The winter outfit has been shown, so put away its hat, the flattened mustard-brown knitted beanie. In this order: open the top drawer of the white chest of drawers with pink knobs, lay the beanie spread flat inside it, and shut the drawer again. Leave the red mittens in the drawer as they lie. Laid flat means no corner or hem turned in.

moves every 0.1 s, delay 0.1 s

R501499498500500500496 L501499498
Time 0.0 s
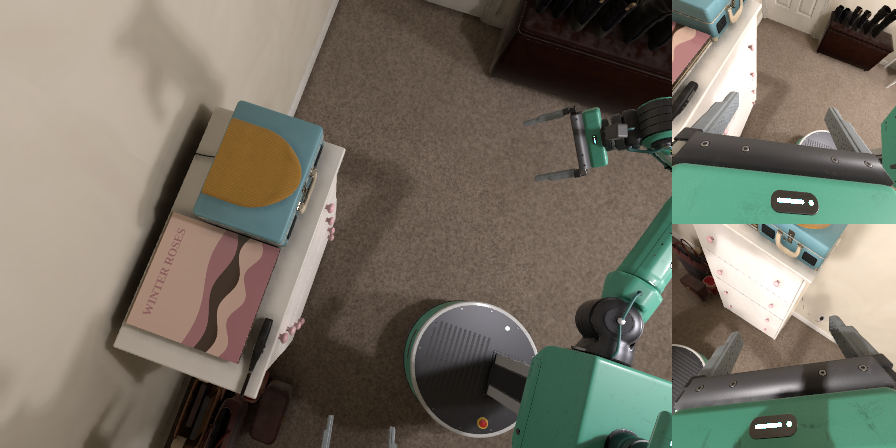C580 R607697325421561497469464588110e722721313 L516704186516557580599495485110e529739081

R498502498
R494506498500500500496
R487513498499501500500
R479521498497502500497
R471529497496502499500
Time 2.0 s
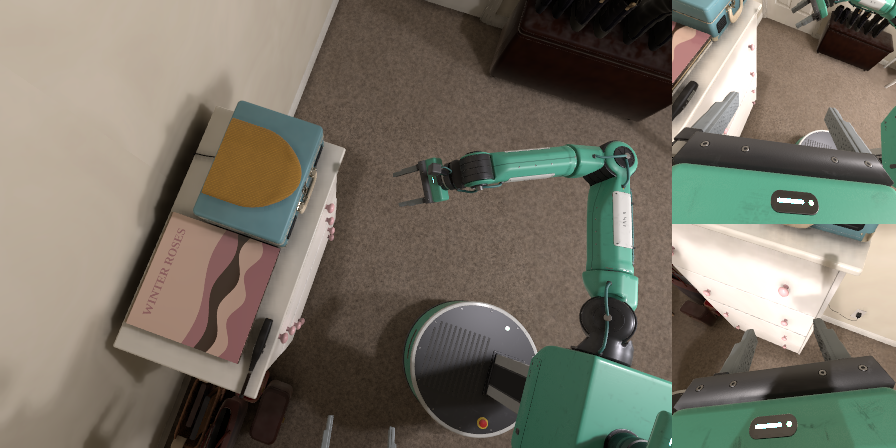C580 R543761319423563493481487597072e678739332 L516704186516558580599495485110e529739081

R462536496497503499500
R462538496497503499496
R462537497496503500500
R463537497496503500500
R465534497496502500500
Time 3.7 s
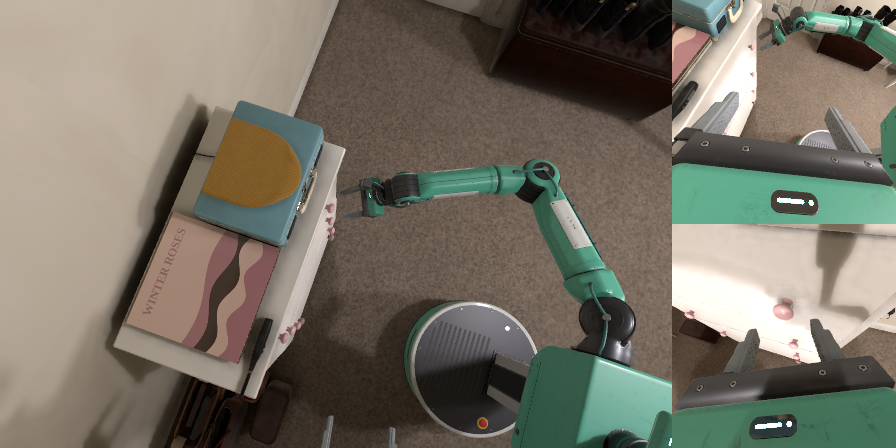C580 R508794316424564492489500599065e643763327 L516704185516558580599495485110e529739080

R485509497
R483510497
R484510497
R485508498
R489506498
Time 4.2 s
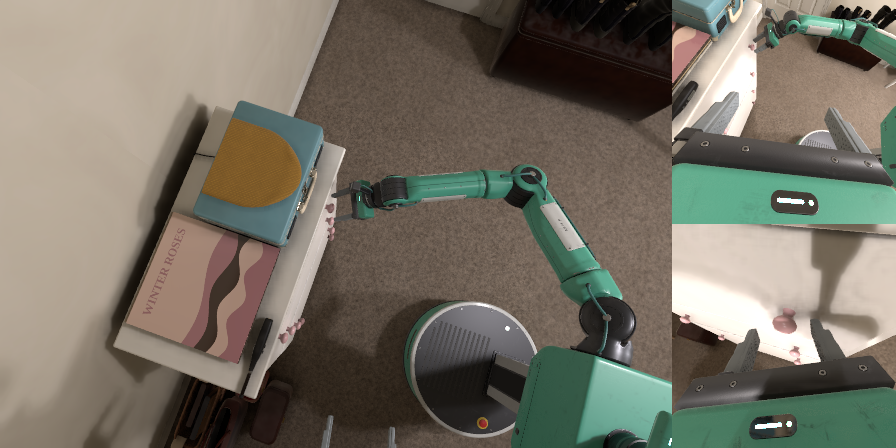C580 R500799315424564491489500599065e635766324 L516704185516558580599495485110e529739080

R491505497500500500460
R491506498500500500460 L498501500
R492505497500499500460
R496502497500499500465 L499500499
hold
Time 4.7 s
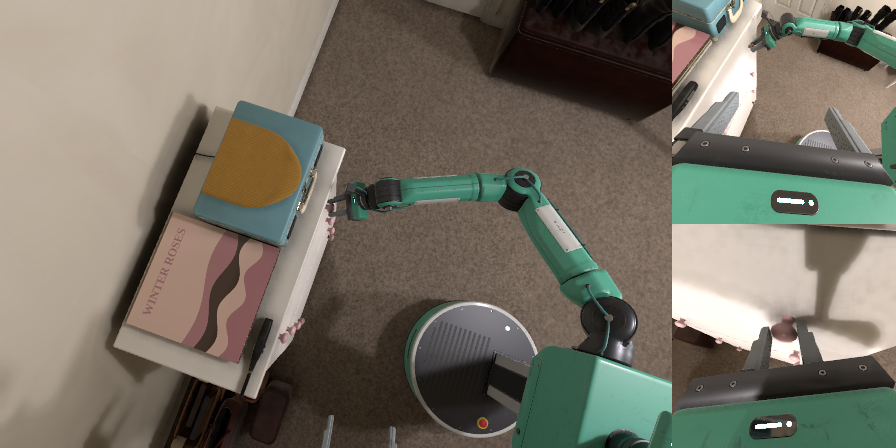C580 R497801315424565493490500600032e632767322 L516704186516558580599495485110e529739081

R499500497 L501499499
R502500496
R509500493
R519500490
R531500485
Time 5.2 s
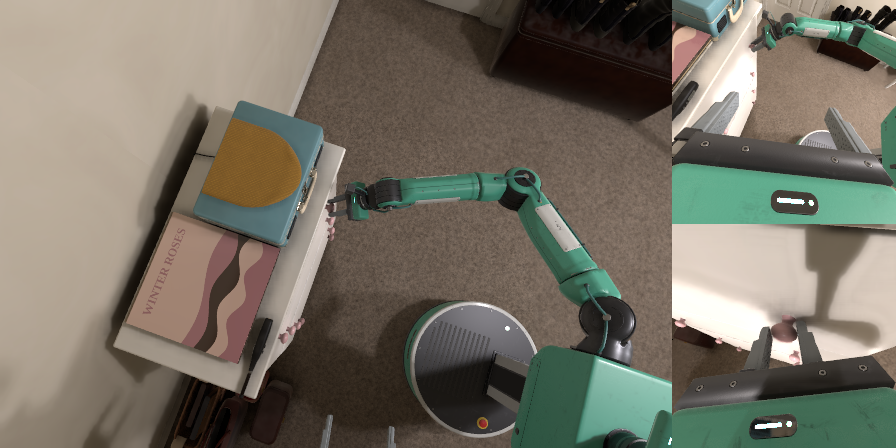C580 R498801315424564493490499600032e633767323 L516704186516558580599494485110e529739080

R541500482e533493510 L503498497
R547500480499499499500e539489511
R551500479
R552500479
R552500479
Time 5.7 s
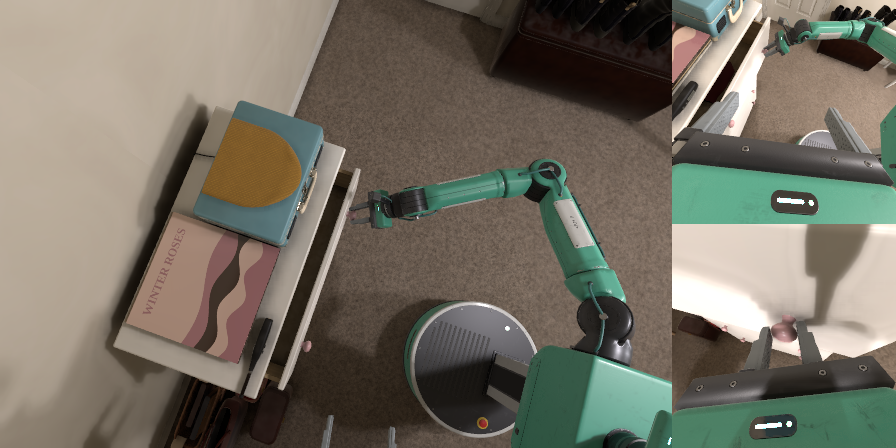C580 R517801309423564493490499599032e651763328 L516704186516558580599495485110e529739080

R552500479
R553499480
R553499480
R553499480
R549499482
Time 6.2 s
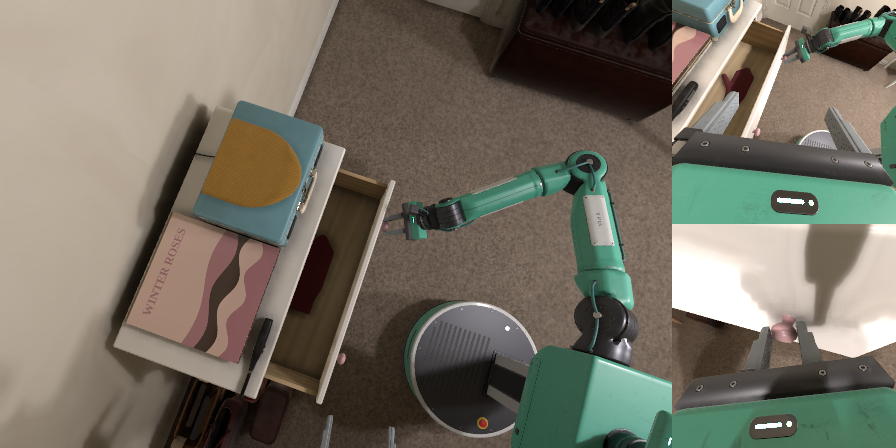C580 R543801300423564493489499599032e673753331 L516704186516558580599495485110e529739080

R545499484
R537499487
R529499490
R519499493
R512499496
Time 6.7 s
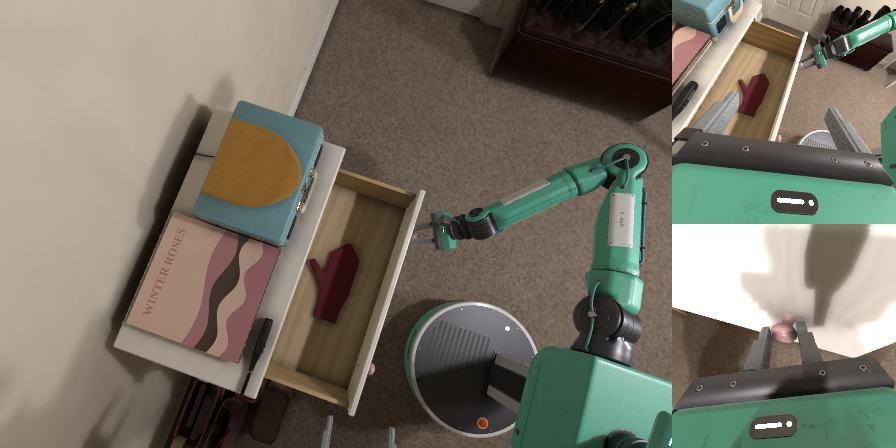C580 R563802293424564492489499599032e687739330 L516704185516558580599495485110e529739080

R507499498
hold
hold
R502499500499501500522 L502499499
hold
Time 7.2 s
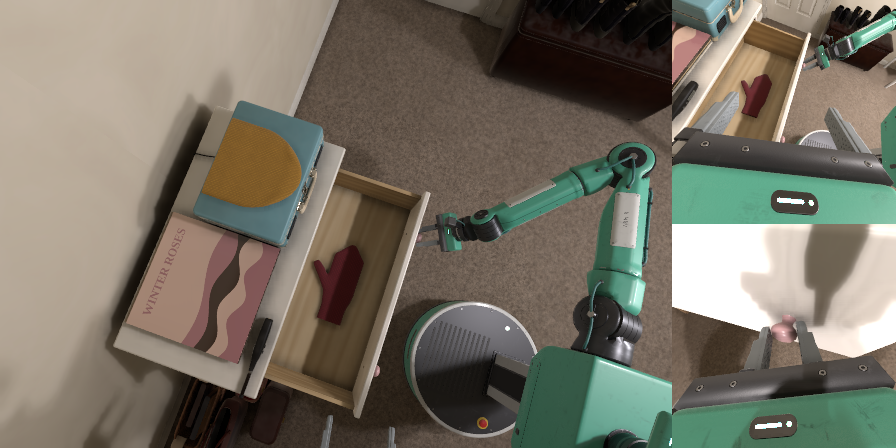C580 R565802292424564492489499599032e689737330 L516704186516558580599495485110e529739081

hold
R500499502500500500500
R500499501500500500505
R501497501
R504493502501500500500
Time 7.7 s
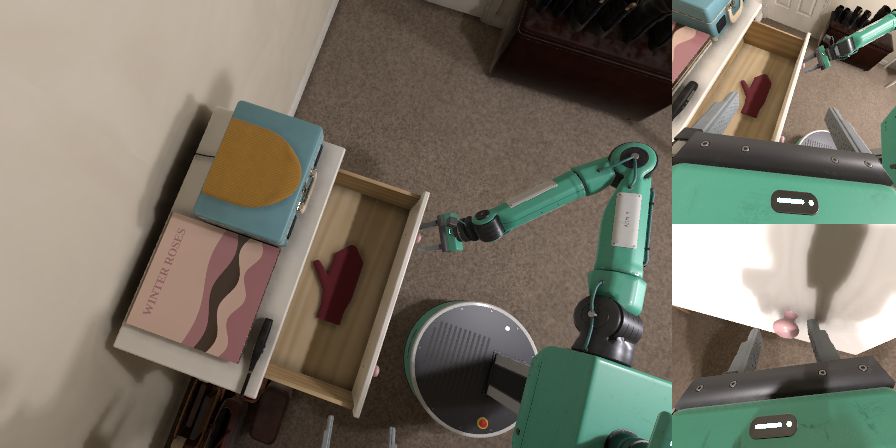C580 R566802292424564492489500599058e689736330 L516704185516558580599495485110e529739081

R509484502502499500500
R513474500502498500500
R514462500503496500500
R511454500505495499500
R505449500507493499500e514479493
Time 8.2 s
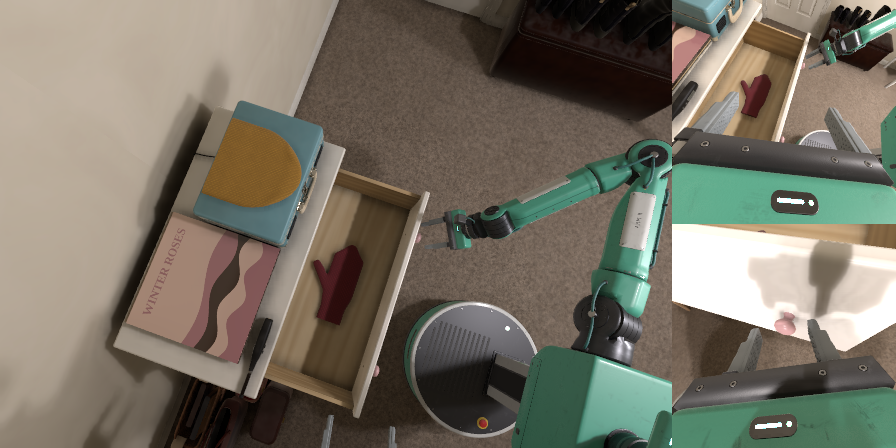C580 R571792293424565491486497599059e695726328 L516704186516558580599495485110e529739081

R498448499508492499500
R490449500508490499500
R484452501509489498500
R476455501510489499500
R469460501511488499500
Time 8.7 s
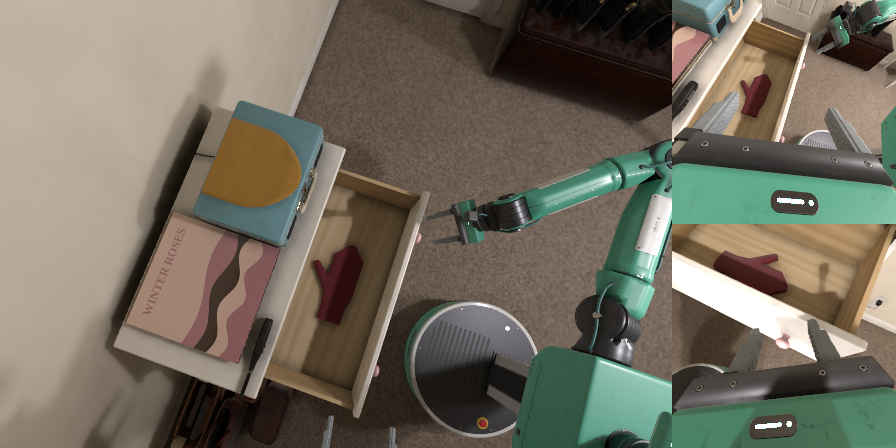C580 R569766293427568489471484594059e697723327 L517704185516558580599495485110e529739080

R463464502511488499500
R458468503511488498503
R456471503512488498500
R455473501512488498506
R454474502512488499500
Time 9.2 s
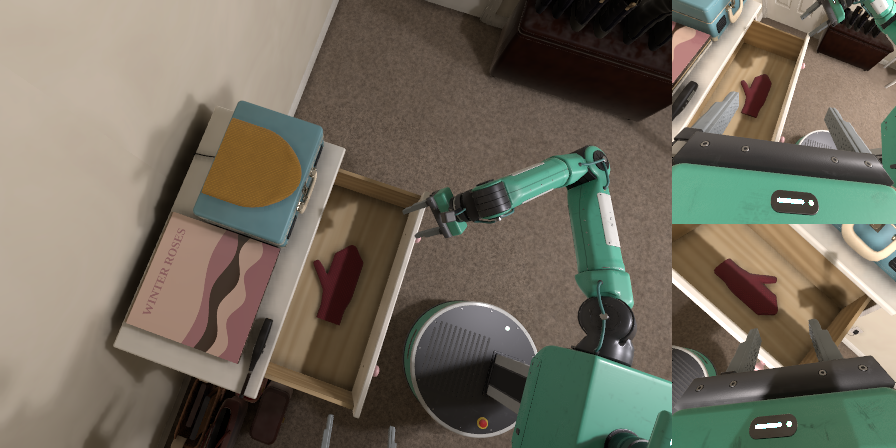C580 R549748295432572487451468581062e664750332 L516704186516558580599495485110e529739081

R454476503511489499508
R453479505511489499500
R452481507511489499510
R451484508510490499500
R451486509510490499513
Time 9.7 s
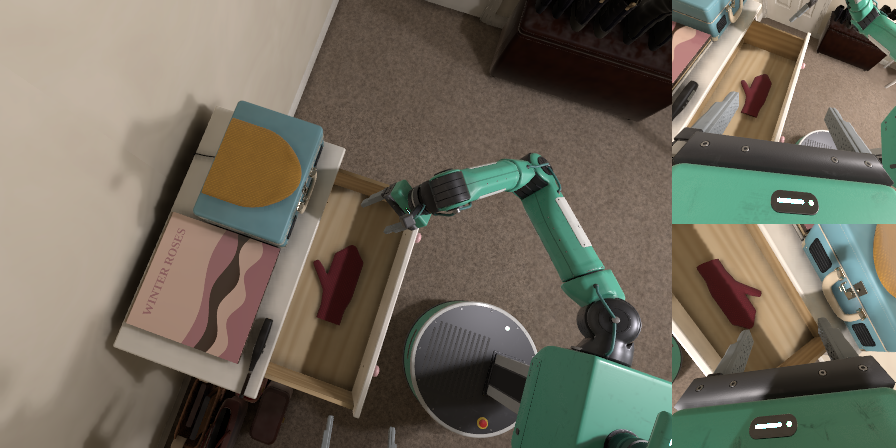C580 R524736296436576488435455561084e630750326 L516704185516558580599495485110e529739080

R451489510510490499500
R450491512509491499513
R450494513509492500500
R450497515509492500500
R454499515508493500500
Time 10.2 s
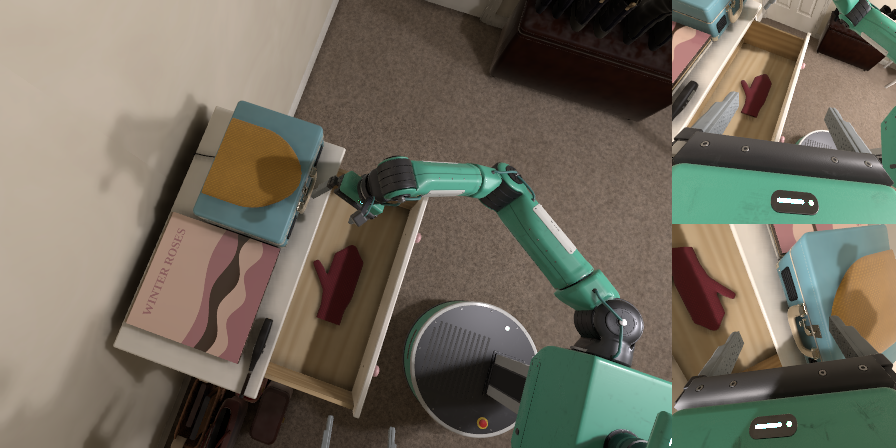C580 R498731301440580489424449540110e606740316 L516704185516558580599495485110e529739080

R459499513506494500500
R469500511505496500500
R479500508504498501500
R490500506
R497500503501500501500
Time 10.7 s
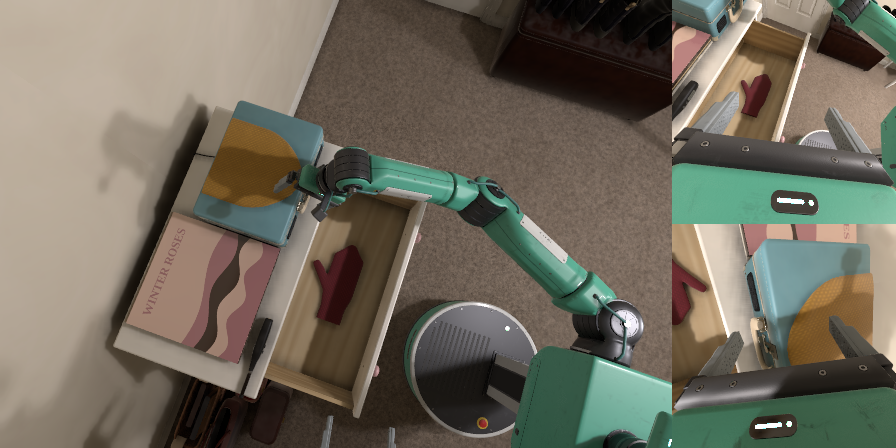C580 R478730306442581491420446526110e592731304 L516704185516558580599495485110e529739080

hold
hold
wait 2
R502499500
R503498500
hold
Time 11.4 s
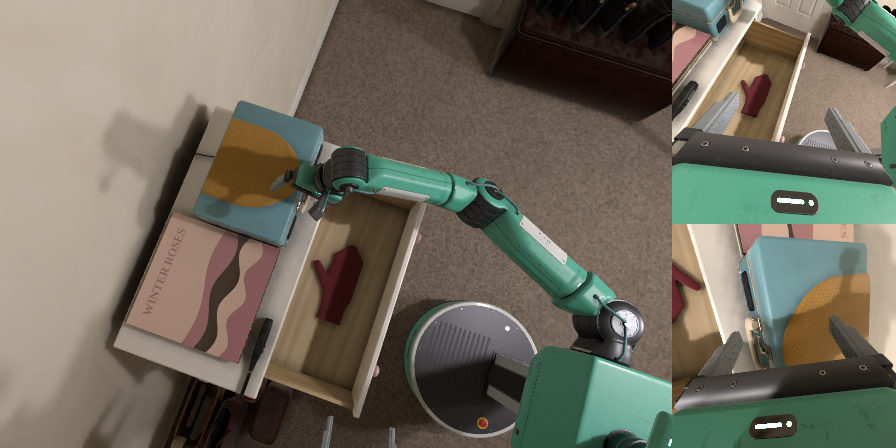C580 R477731307442581492420445525110e591730303 L516704185516558580599495485110e529739080

hold
hold
hold
Re501491501
Re505485504
Re505483504
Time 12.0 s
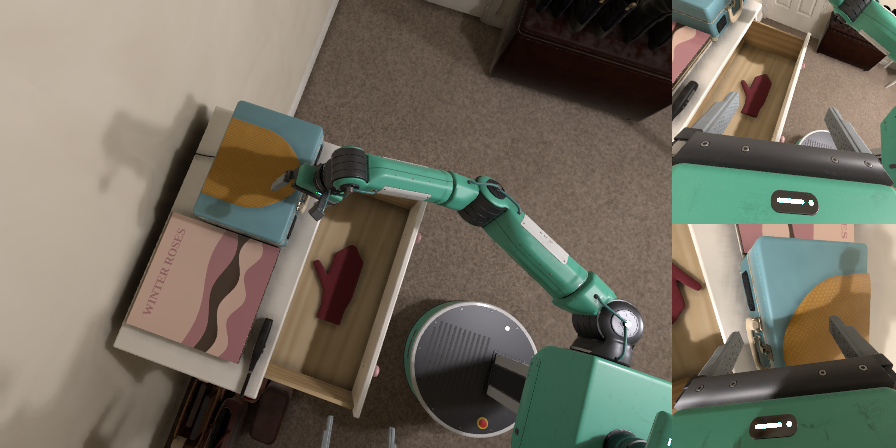C580 R477730307442581492420445525110e592729304 L516704185516558580599495485110e529739080

Re507481504
Re507481503
Re504481501
Re504482500
Re503480499
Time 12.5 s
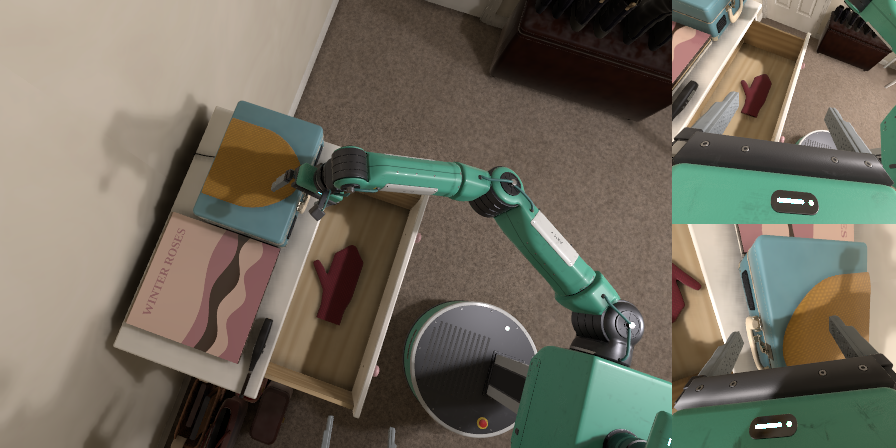C580 R477730307442581492420445526110e596720307 L516704185516558580599495485110e529739080

R502499500e503484499
hold
hold
hold
R500503500
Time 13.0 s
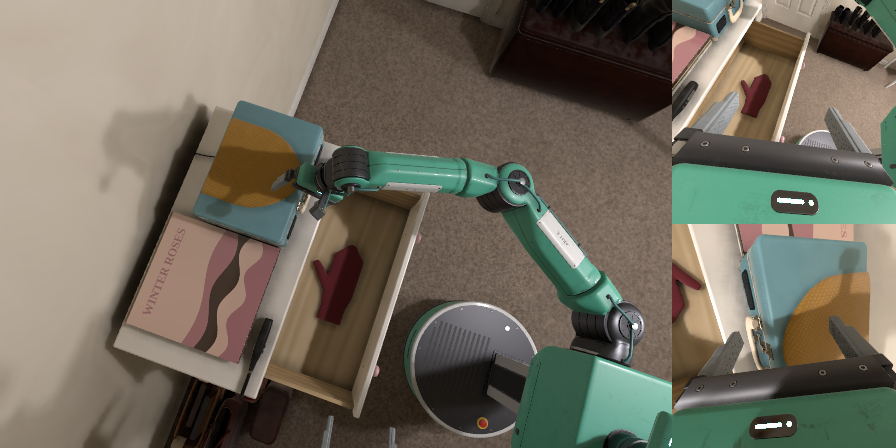C580 R477730307442581492420445526110e599713308 L516704185516558580599495485110e529739080

R499509500
R497517501
R496522502
R496523502
R498519500
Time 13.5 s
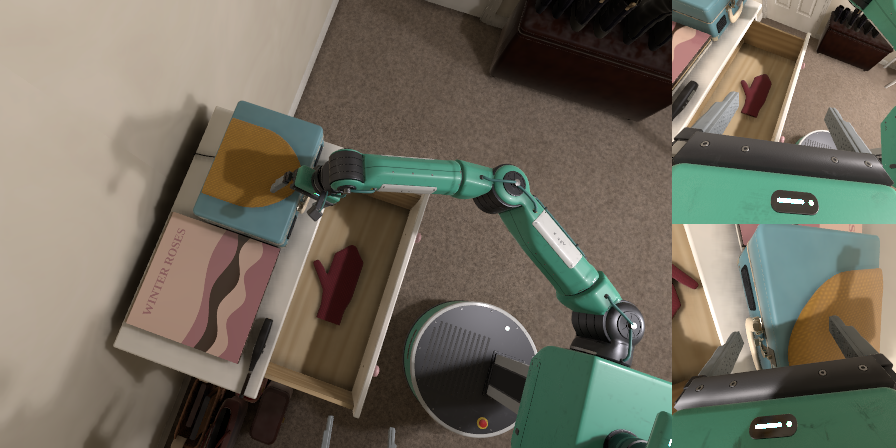C580 R475738308442581492420445526110e598717308 L516704185516558580599495485110e529739080

R500513499
R501507500
R501502500
hold
hold
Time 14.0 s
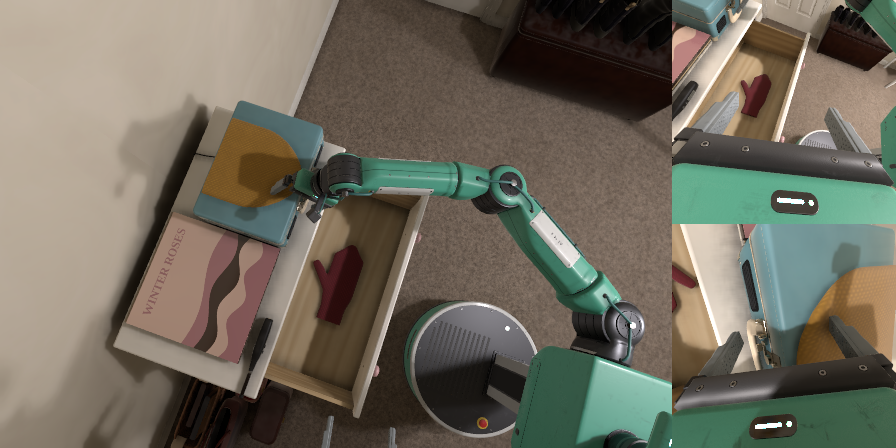C580 R475743308441581492421445525110e598720309 L517704185516558580599495485110e529739080

R504501499
R507502498500500501500
R512503496501500503500
R517504494502500505500
R521504493502500506500
R523504492502500507500
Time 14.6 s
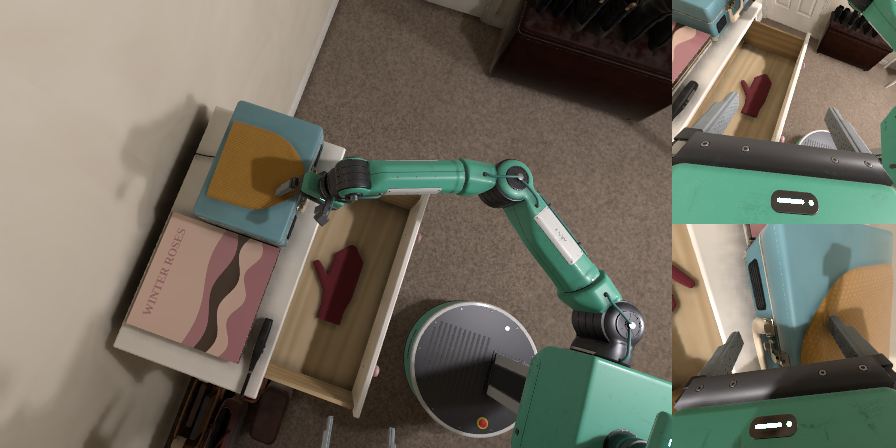C580 R478744306437578493424440525110e604721314 L516704185516557580599495485110e529739080

R522504492502500507500
R520504492502499507500
R516503493502499505500
R511502496501500504500
R501498499502500507500
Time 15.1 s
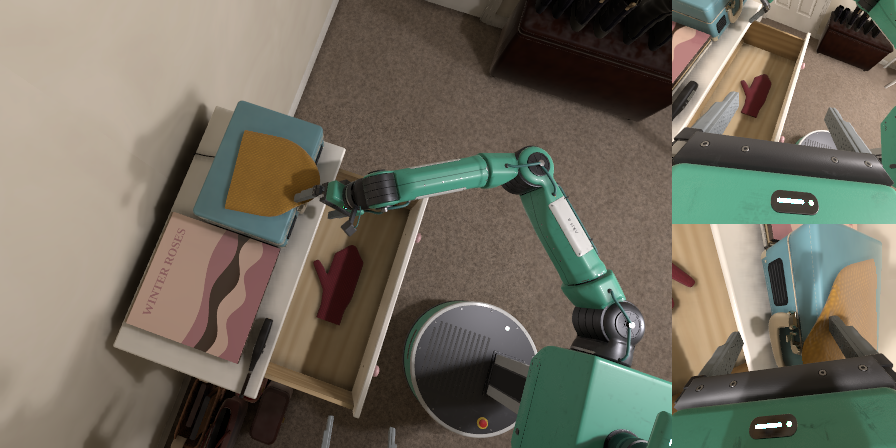C580 R488745303428569496432430522110e618725323 L516704185516558580599495485110e529739080

R492492502504500512478
R488488503506500516500
R488487503506500517463
R489486503505499517500
R490486502505499515465e500506500
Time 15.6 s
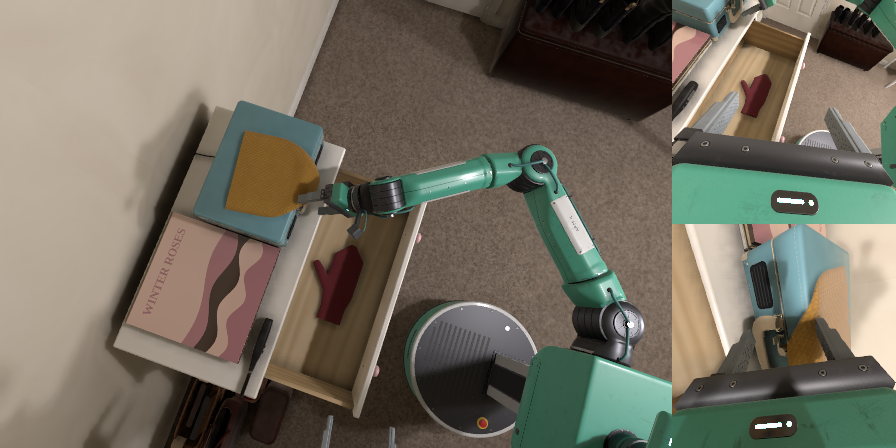C580 R485742305415552501449416516067e621728325 L516704185516558580599495485110e529739080

R492484502504500511500e498500499
R494484501503500507468
R497487500
R500495500500500501500
hold
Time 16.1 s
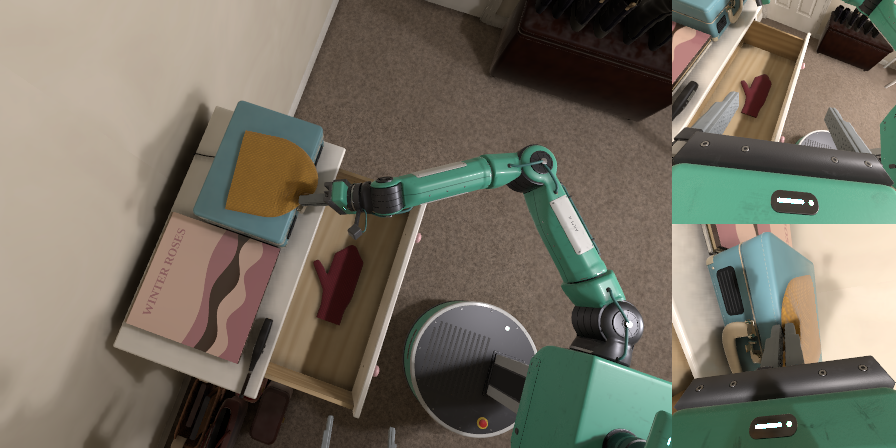C580 R480736306407536503464407511005e622729325 L516704185516558580599495485110e529739081

hold
R501499499500500500495
hold
hold
hold
hold
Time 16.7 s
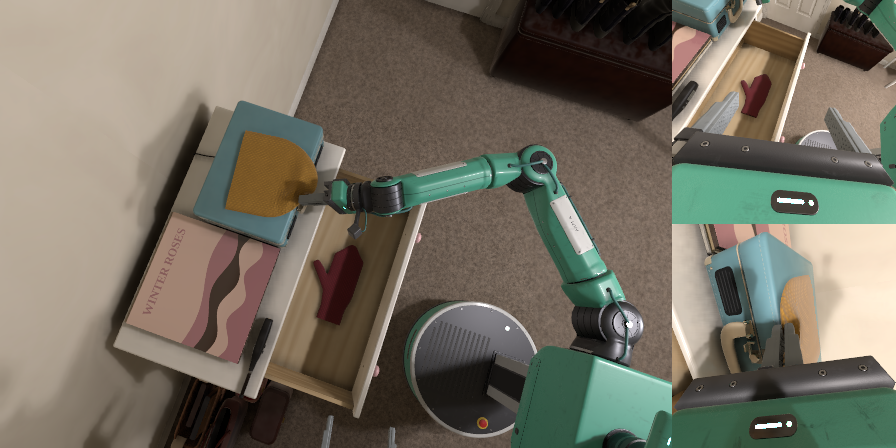C580 R480735306407536503464407511003e622728325 L516704185516558580599495485110e529739081

hold
R501499498
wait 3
R501495499499501499500 L501501502501499500495
R501491499498502498500 L502503505501498500490
R501485499497503496500 L502507510501497501500
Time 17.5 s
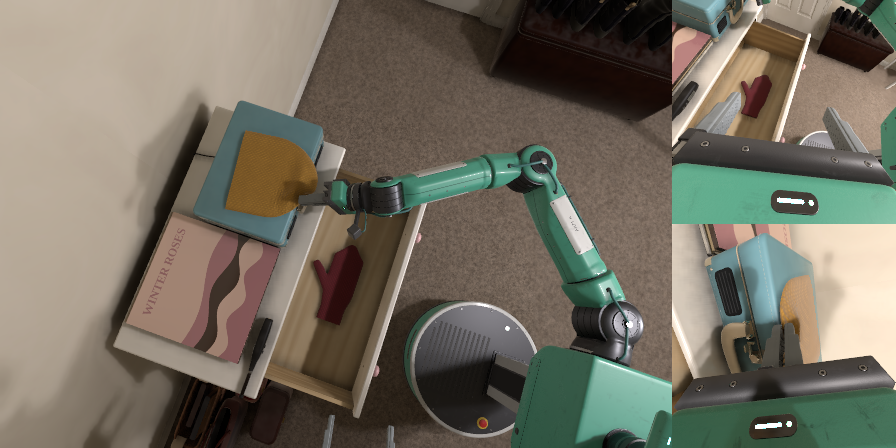C580 R480735306407537503464408512003e621728325 L516704186515557581599495485105e529739081

R502481499495504494500 L502510514502496501495
R503473499493505492500 L503513518503495501500
R504468497492506489500 L504515521503494501495
R507462495491507488500 L504516522503494501500
R510460492490508487500 L503516522504494501495
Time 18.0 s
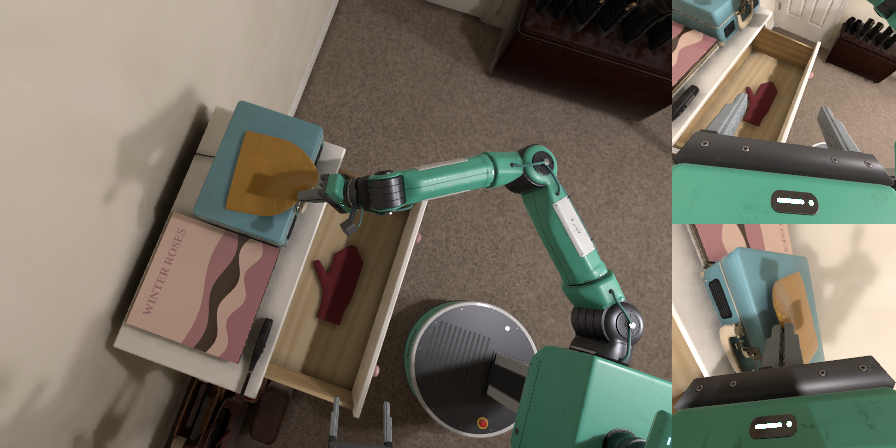C580 R481722305414551506452416525003e617721322 L517711195507554584600497494090e529743082

R513461489489509486500 L503516522504494501500
R516463485489508486500 L503515522503494501495
R520467481489508487500 L503516522503494501500
R524472478490508487500 L504515522503494501495
R526479475491508487500 L504516522503493501500
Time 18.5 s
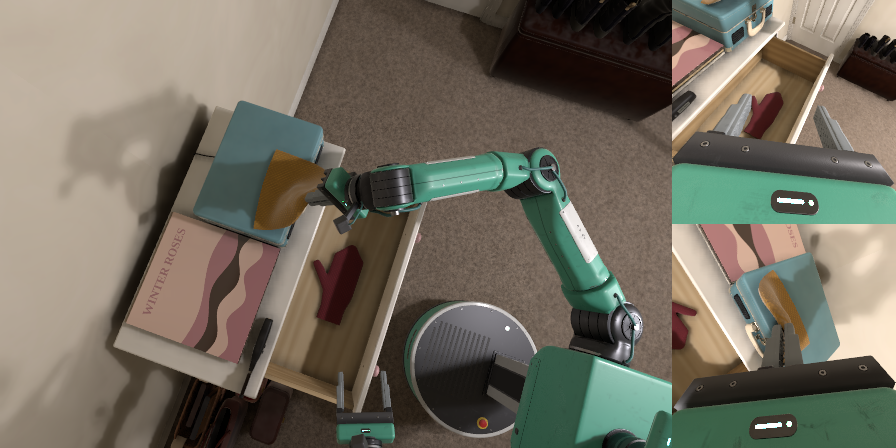C580 R489704298430571505439436548003e610706315 L518720207497549587600498504075e529748086

R526486472491507488500 L504515522504493501495
R526494469491506489500e497486493 L503516522504494501500
R525500468491506490500 L503515522503494501495
R524507468492505490500 L504516522503494501500
R522512469493505491500 L504516522503494501495
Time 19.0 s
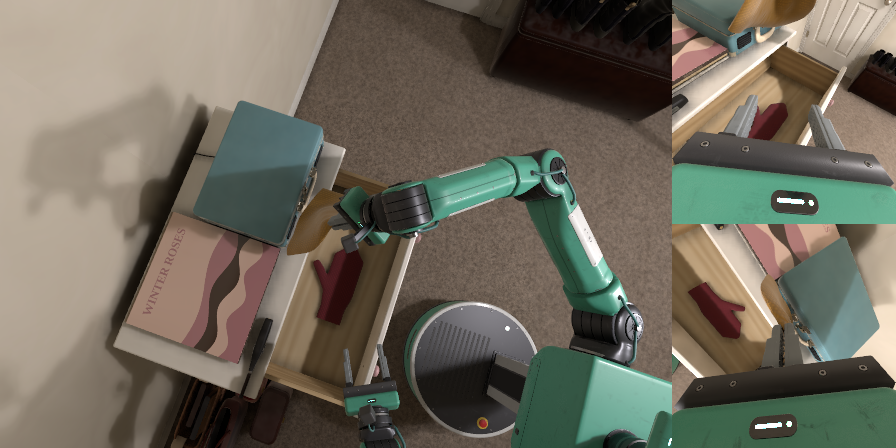C580 R503700283446584501435458563003e610698311 L519728219486544589599499516065e528753092

R519514471494504492500 L503516522503494501500
R516514474495504494500 L503515522503494501500
R513512479496503495500 L503514520503494501500
R511510484497502496500 L503511516503495501500
R508507488497501497500 L503508511502496501500
